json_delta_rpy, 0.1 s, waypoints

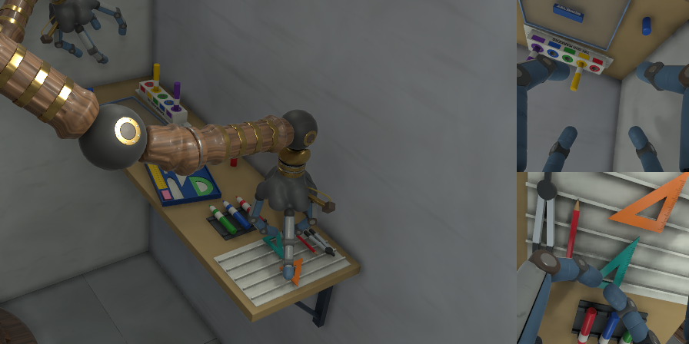R 807 -311 792, 0 0 -100, -93 37 0, 9, tips 0 -15 163, 143 0 160, 0 14 163, -146 0 158. L 592 393 974, 56 17 -81, -82 26 -51, 115, tips 0 67 179, 67 0 179, 0 -67 179, -67 0 179. Camera 152 -1278 1770, 42 70 -57, 89 -44 11

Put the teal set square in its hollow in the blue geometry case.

{"right": {"position": {"x": 0.4, "y": 0.2, "z": -5.3}, "rotation": {"roll": 0.0, "pitch": 0.1, "yaw": 0.2}, "thumb": {"thumb_x": 0.0, "thumb_y": -0.1, "thumb_z": 0.0}, "index": {"index_x": 3.6, "index_y": 0.0, "index_z": -3.5}, "middle": {"middle_x": 0.0, "middle_y": 0.4, "middle_z": 0.5}, "ring": {"ring_x": 0.2, "ring_y": 0.0, "ring_z": -0.9}}, "left": {"position": {"x": 0.2, "y": 0.0, "z": -0.1}, "thumb": {"thumb_x": 0.0, "thumb_y": -0.4, "thumb_z": 0.1}, "index": {"index_x": -0.2, "index_y": 0.0, "index_z": 0.0}, "middle": {"middle_x": 0.0, "middle_y": 0.2, "middle_z": 0.0}, "ring": {"ring_x": 0.2, "ring_y": 0.0, "ring_z": 0.0}}}
